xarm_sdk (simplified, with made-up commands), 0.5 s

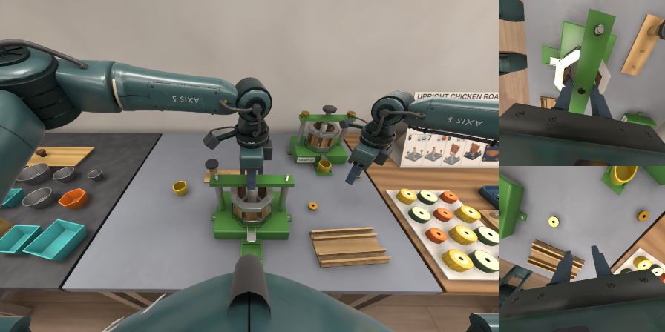R 475 -307 149, 0 0 -100, 70 -72 0, 36. L 426 -6 188, 0 -1 -100, 100 -1 0, 32. Base. Head 0 43. Camera 112 0 527, 73 0 -68, 0 -100 0
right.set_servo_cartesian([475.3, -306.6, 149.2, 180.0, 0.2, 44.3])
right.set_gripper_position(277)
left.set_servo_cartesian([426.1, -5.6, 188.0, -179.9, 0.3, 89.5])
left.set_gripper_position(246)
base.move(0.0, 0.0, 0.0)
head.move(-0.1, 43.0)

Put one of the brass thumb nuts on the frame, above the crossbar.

right.set_servo_cartesian([477.7, -310.1, 147.8, 180.0, 0.2, 45.3])
left.set_servo_cartesian([426.2, -5.7, 193.0, -180.0, 0.3, 89.6])
left.set_gripper_position(339)
